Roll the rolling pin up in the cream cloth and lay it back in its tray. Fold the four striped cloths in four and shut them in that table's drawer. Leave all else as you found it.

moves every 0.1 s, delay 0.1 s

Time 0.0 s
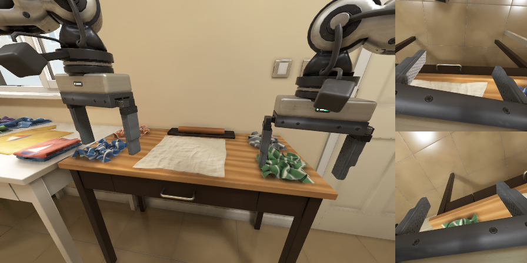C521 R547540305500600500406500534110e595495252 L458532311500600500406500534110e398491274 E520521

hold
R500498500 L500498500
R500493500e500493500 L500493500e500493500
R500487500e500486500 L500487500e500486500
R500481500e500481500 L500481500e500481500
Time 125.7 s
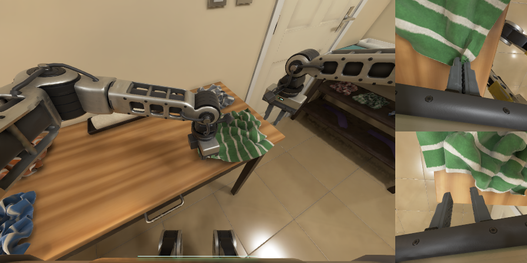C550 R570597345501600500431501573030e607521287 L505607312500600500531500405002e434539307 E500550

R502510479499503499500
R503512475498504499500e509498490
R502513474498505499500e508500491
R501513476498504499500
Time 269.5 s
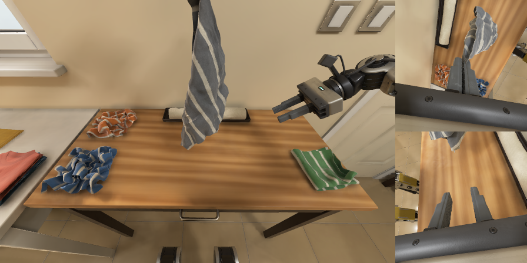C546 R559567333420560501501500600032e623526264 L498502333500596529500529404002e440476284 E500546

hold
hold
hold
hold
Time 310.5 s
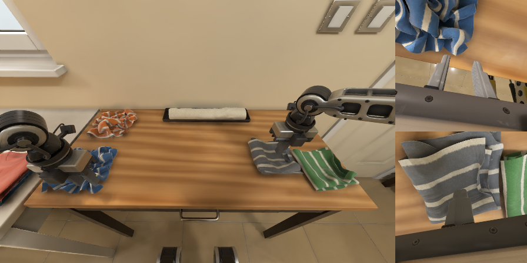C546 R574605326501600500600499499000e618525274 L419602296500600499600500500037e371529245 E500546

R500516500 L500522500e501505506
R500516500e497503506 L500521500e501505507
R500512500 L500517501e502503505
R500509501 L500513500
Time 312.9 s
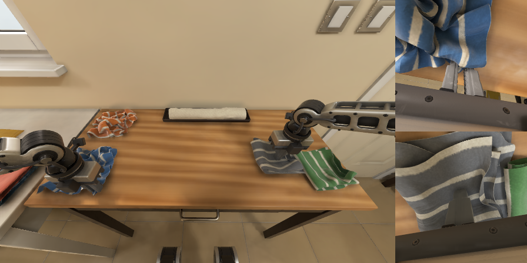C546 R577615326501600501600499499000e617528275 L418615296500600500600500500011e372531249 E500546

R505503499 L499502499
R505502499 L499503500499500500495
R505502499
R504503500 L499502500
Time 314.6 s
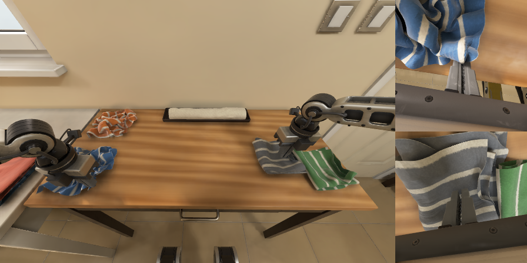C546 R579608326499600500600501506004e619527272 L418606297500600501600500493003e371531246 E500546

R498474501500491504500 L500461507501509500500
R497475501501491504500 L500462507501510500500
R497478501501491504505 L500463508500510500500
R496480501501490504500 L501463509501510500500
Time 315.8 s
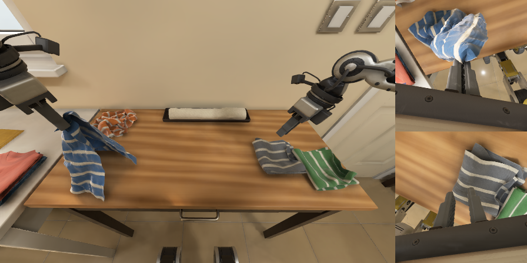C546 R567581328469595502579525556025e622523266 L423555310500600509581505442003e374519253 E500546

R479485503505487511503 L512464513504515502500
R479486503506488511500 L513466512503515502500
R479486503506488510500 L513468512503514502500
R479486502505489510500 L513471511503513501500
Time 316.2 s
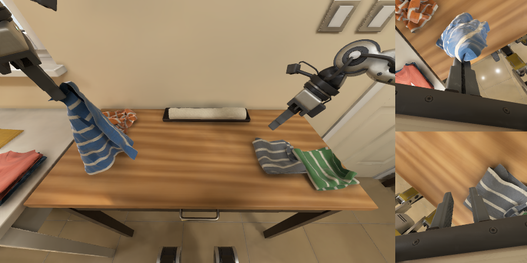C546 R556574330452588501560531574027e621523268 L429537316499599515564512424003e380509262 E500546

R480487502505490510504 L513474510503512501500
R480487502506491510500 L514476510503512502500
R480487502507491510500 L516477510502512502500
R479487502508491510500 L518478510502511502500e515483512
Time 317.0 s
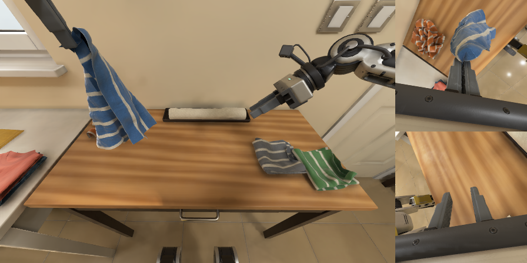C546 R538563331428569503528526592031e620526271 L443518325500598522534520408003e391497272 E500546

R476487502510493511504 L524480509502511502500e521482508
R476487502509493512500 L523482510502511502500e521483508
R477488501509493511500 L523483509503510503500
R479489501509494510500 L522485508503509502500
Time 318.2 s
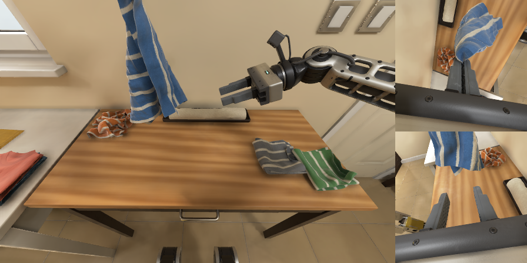C546 R516551333407537501501500600040e615534278 L466501333500596529500529404003e414482280 E500546

hold
hold
hold
hold
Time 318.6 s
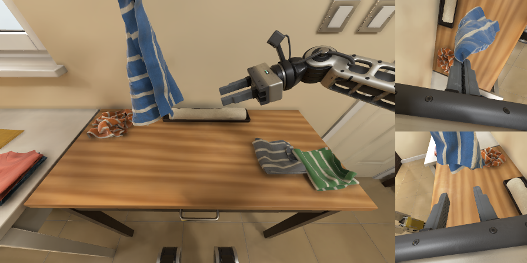C546 R516551333407537501501500600040e615534278 L466501333500596529500529404003e414482280 E500546

hold
hold
hold
hold
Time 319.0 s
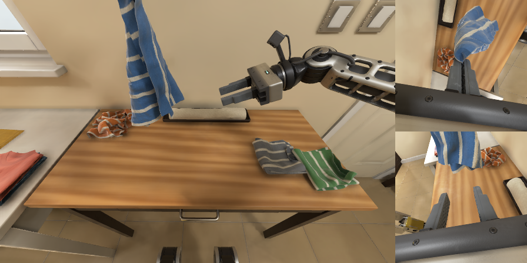C546 R516551333407537501501500600040e615534278 L466501333500596529500529404003e414482280 E500546

hold
hold
hold
hold
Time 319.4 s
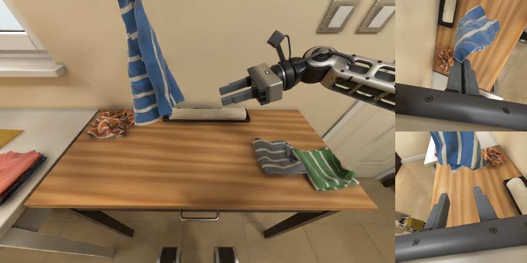C546 R516551333407537501501500600040e615534278 L466501333500596529500529404003e414482280 E500546

hold
hold
hold
hold
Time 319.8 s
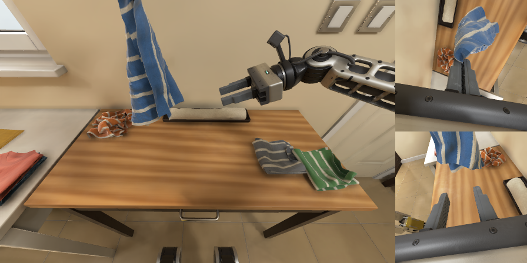C546 R516551333407537501501500600040e615534278 L466501333500596529500529404003e414482280 E500546

hold
hold
hold
hold
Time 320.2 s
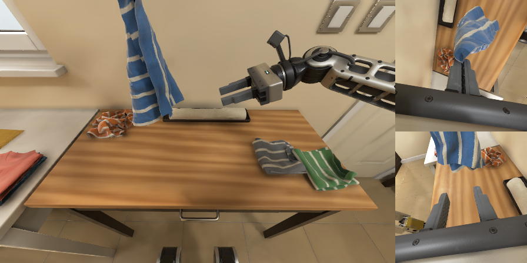C546 R516551333407537501501500600040e615534278 L466501333500596529500529404003e414482280 E500546

hold
hold
R499500500500501500500 L500500500500497499500
R497500500501502500500 L500500500500494498500
R496500500501503500500 L501499499500493498500
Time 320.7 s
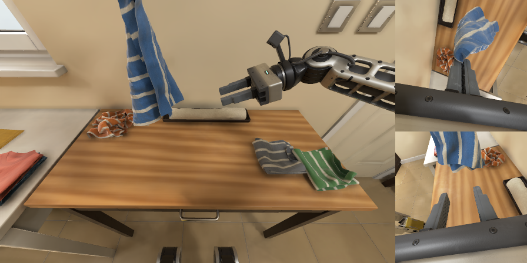C546 R515551333407537503503500600040e615534278 L466501333500596529505529404003e414482280 E500546

R496500500500503500500 L501499499500492498500
R495499500500504501500 L501500499500490497500
R494499500500505501497 L501500499500488496500
R494500499500505500500 L501500498500488496500
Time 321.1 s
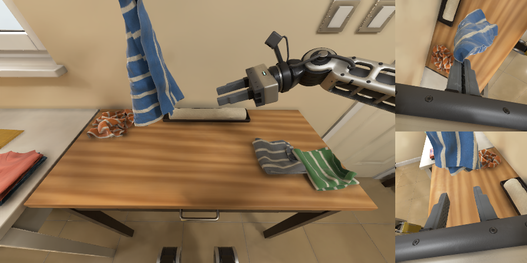C546 R513551333407537507508499600040e615534278 L466500332500596529518528406003e414481279 E500546

R494500500500505500500e502492499 L501500498500487496500
R493500500500506500500e501491500 L501500498500486496500
R493499500500506500500 L502500498500485496500
R493499500501506501500 L502500498500485495500
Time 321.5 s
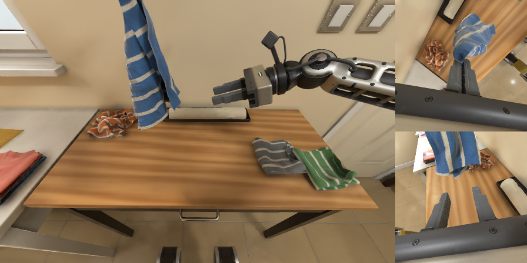C546 R510550333408537515516500599037e615531277 L467500332500596529539526412003e414480279 E500546

R493500500501507501500 L502500498500485495500
R492500500500507500500 L501500498500484495500e500495495
R492500499500507500500 L501500498500483495500
R491500499500507500500 L502500498500483495500
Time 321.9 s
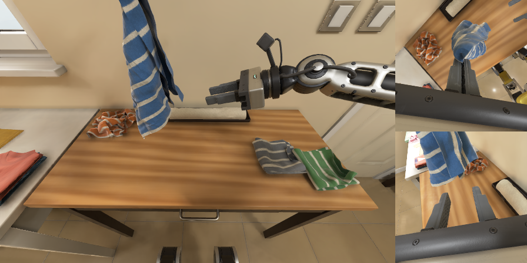C546 R507551333410536525526499596037e615528277 L468500331500596529561523424003e414479277 E500546

R491500500500507501500 L502500498500483495500
R491500500500507501500 L502500498500483495500
R491499499500506501500 L502500497500483495500
R488499497500505501500 L502500497500483495500
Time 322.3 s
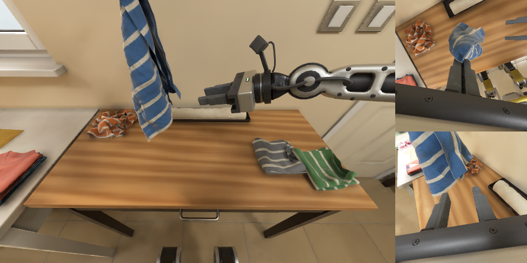C546 R503550333413535534536499593037e613518279 L468500330500596529580517443003e414478276 E500546

R491500498500507500500 L502500498500483495500
R495499500500507500500 L501500498500483495500
R497499502501508500500 L501499498500484495500
R495500502501507500500 L503499498500484495500
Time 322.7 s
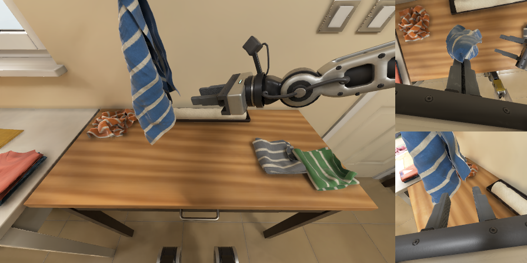C546 R499550332417534544546499589037e598491280 L469500329500596529595509469003e415476275 E500546

R494500502501507500500 L501500498500484495500
R493500500500507500500e478484502 L501500498500485495500
R494500500500506500497 L501500498500486496500
R494500499500505500500 L502500499500487496500
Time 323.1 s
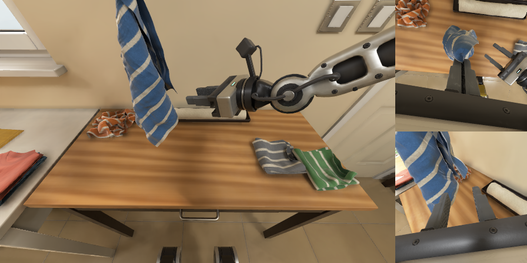C546 R496550332421533552554499584036e590484281 L470500328500596529599503489003e415476274 E500546

R494500500500505500500 L502500499500488496500e502496496
R495500500500505501500e486494502 L501500498500488496500
R496500499500504501500e491497502 L501500498500489497500
R496500499500504500500e492498502 L501500499499491498500
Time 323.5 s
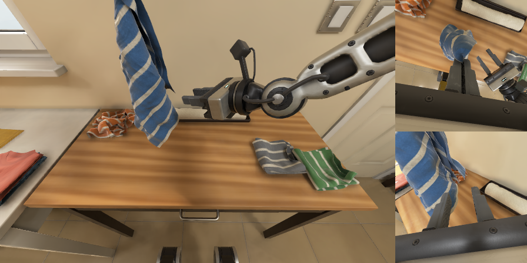C546 R494550332425533557561499580034e582480281 L470500327500596529600497508003e416474272 E500546

R496499500501504500500e493498502 L501500499499492498500
R497500500501503500500e495500502 L501500499500493498500
R497500500500502500500e497501502 L501500499501495498500
L500500500500497499500
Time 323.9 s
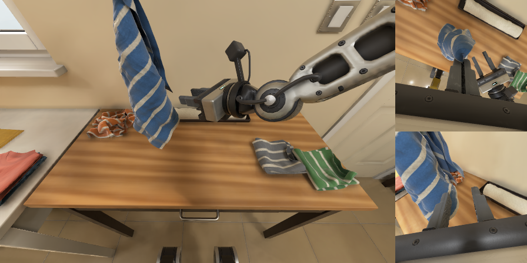C546 R493550332428532562565498576034e579480282 L471500327500596529598494520003e416473271 E500546

hold
hold
hold
hold
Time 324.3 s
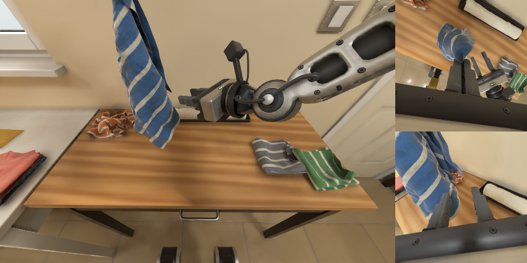C546 R492550332428532562565499576034e579480282 L471500327500596529597494522003e416473271 E500546

hold
hold
hold
hold
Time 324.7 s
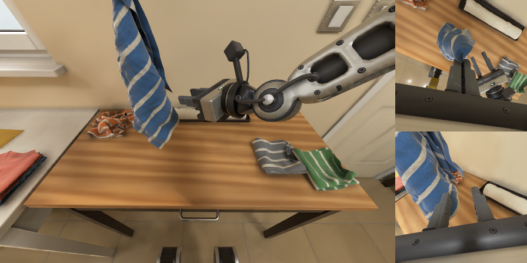C546 R492550332428532562565499576034e579480282 L471500327500596529597494522003e416473271 E500546

hold
hold
hold
hold
R495500504501499501497
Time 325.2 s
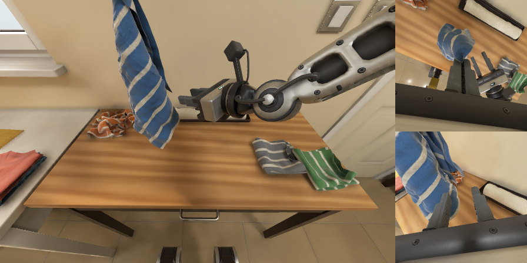C546 R492550332428532562565499576034e579480282 L471500327500596529597494522003e416473271 E500546

R491500508502498503500e504514512
R487500512502497503500e507521516
R486500514502497503500e507524517
R485500514502497503500e505524516
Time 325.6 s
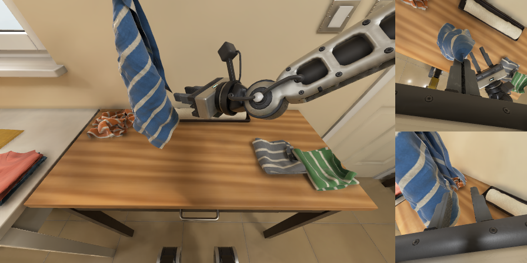C546 R488550336425528560562499578031e580485287 L471501327500596529597494522003e416473271 E500546

R486500513502498502500e501521513
R487502511e495513510
R487503510e490507509
R487503510e488505508
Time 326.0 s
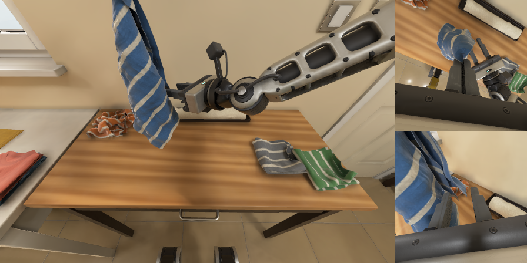C546 R482550342423525559561499580031e580493293 L471500327500596529597494522003e416473271 E500546

R488504508e488505507 L500500500
R491504506e491504505
R494502504e494502503
R497501502e497501502
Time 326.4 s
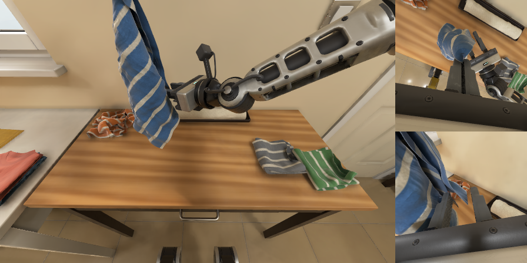C546 R477552345423525559561499580031e575496296 L471500327500596529597494522003e416473271 E500546

Re499500501
R500500500
R500500500500500500491
hold
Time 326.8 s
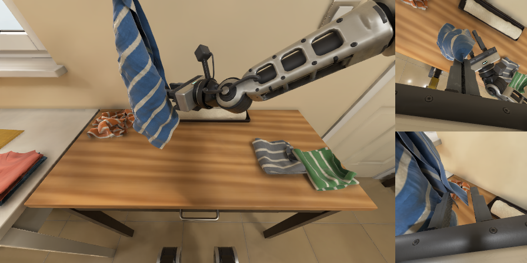C546 R476552345423525559561499580031e575496296 L471501327500596529597494522003e416473271 E500546

hold
hold
R500500500500500500492
hold
R501500500500500500494
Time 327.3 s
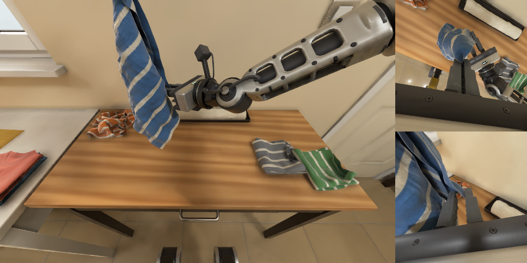C546 R476552345423525559561499580014e575496296 L471501327500596529597494522003e416473271 E500546

hold
R500500500
R500500500500499500495
hold
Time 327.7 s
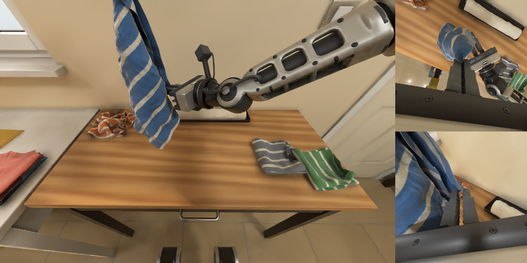C546 R477552345423525559561499580007e575496296 L471501327500596529597494522003e416473271 E500546

R500500500
hold
hold
hold
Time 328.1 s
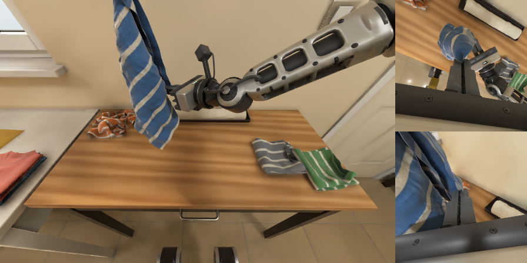C546 R477552345423525558560499580002e575496296 L471501327500596529597494522003e416473271 E500546

hold
hold
hold
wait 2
R504500501499499498500 L499501501500503501500
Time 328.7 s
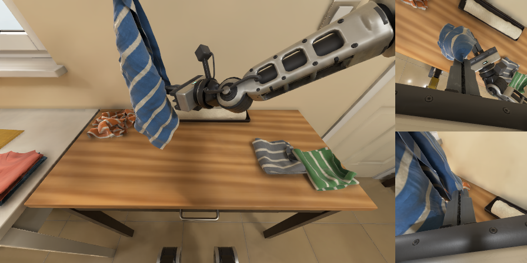C546 R477552345423525558560499580002e575496296 L471501327500596529597494522003e416473271 E500546

R509499501498498496500 L498501502500506502500
R513498501497497494500 L498502502500509502500
R515498501496496492500 L497503502500511503500
R517498502495496491500 L496503503500512504500
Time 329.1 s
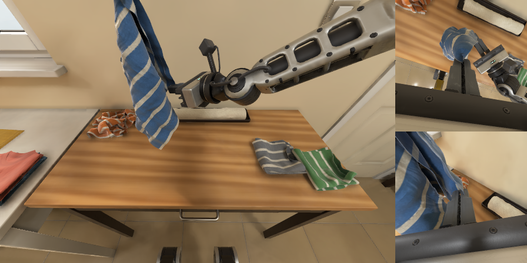C546 R481552346423533554557498582002e578494294 L470501328500596529599496511003e415474272 E500546

R519497503495495491500 L497503504500513504500
R520497502495495490500 L497504504501514504500
R521497502495495489500 L496504504501515504500
R521496502495495489500 L496504504500516505500
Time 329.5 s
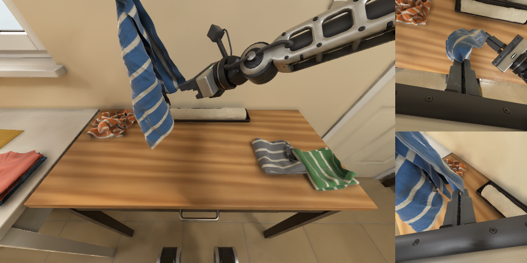C546 R490551347426550545549496587002e584488287 L468503329500596529599504487003e413477274 E500546

R521497501496495489500 L497505504500515505500
R521497500497495489500 L498505504500515505500
R520495500497495488500 L498505505500515504500
R519495500498495488500 L498505505500515504500
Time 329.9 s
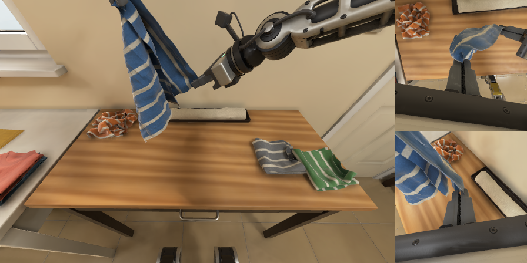C546 R500549347432564536542493591002e586484283 L467505331500596529593511464003e412479276 E500546

R519495500499496488500 L499506505500515505500
R519493500499496488500e501495493 L499508505500515505500
R519492500499495488500e504498495 L499509505500515504500e499504502
R519491500499495488500e503498496 L499509506500516504500
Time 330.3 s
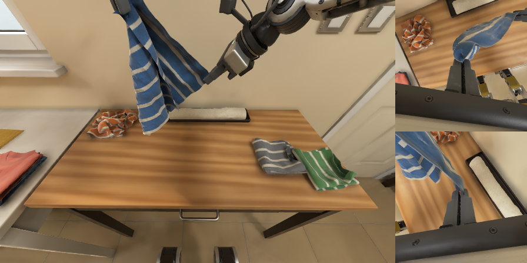C546 R507546347442575531535488593002e586481280 L467508333500596529583516446003e412481278 E500546

R519490500500495487500e502498497 L500509507500516505500
R519491500500496487500e502499498 L500510507500516505500
R518491500499496487500e501500499 L500510507501516505500
R517490499499496488500e500500500 L499510506501515504500
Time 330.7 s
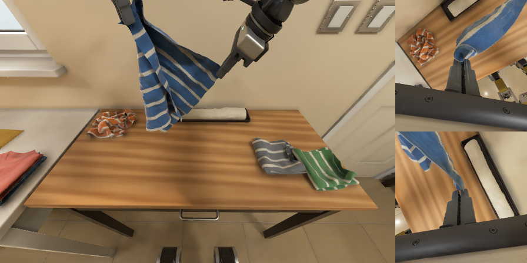C546 R516542347455585527525483595002e587481279 L466512336500596529565522428003e412483279 E500546

R516490499500497488500e499500500 L499511506500515504500
R515490500501497488500e498499501 L501511507500515505500
R514490499501497488500e497499501 L502511507500515505500
R514489499501497487500e497499501 L503513507500516505500
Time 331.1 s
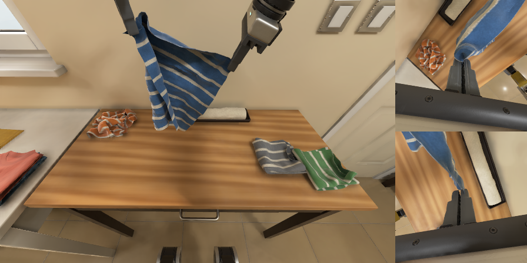C546 R523537347470592525516479596002e587481279 L467517339500596529545526415003e411485282 E500546

R513487498501497487500e496498500 L504513507500516505500
R513487498502497488500e494494498 L505513508500516505500
R513488498502497488500 L505513508500515504500
R512489498502498489500 L505512506500514504500
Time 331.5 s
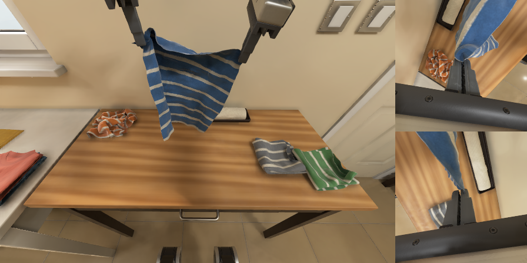C546 R529532346487595527508474596002e586479278 L468523343500596529521528406003e412488285 E500546

R510489499502498490500 L505511506501513504500
R508491499502498492500 L505509505500510503500
R506494499502499494500e498499499 L503507504500507502500
R503497499e500501501 L501503502500504501500
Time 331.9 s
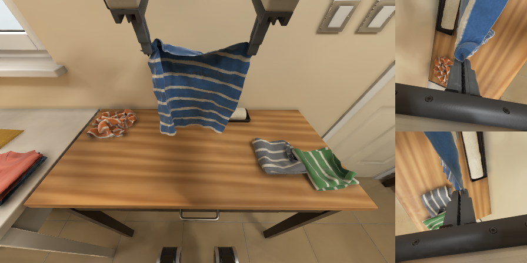C546 R533527345500596530501470596002e583476276 L470527345500596529503529404003e413491287 E500546

R501499500500500499500 L500501500
R500500500
hold
hold
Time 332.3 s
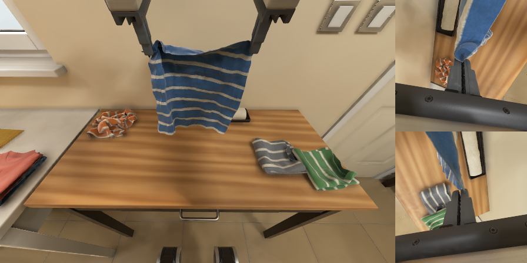C546 R534527345502595530500470595002e583476276 L471528345500596529500529404003e413491288 E500546

hold
hold
hold
hold
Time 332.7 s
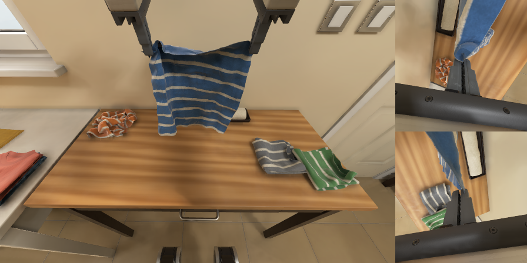C546 R534527345502595530500470595002e583476276 L471528345500596529500529404003e413491288 E500546

hold
hold
hold
hold
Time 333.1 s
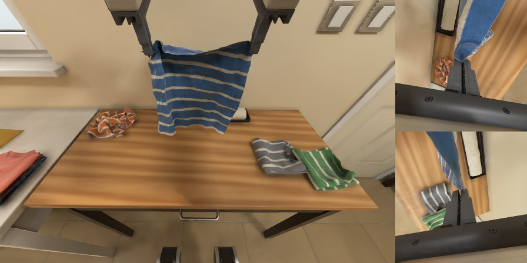C546 R534527345502595530500470595002e583476276 L471528345500596529500529404003e413491288 E500546

hold
hold
R500502501 L499505501
R501505503499500500500 L497510503499500500500
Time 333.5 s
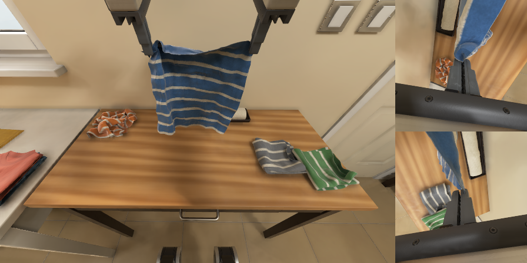C546 R534527345501595530500470595002e583476276 L471528345500596529500529404003e413491288 E500546

R501508504498500500500 L495514504498500500500
R501508505498500500500 L495516504498500500500
R500508505498500500500 L495517504498500500500
R500508505498500500500 L495516504498500500500
